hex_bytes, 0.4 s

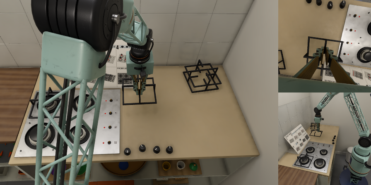R 27 841 671, 2 100 1, -100 3 -6, 7. Camera 1005, 2 79 61, 100 -3 0

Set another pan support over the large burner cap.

A32D4D7F9800800800FFC
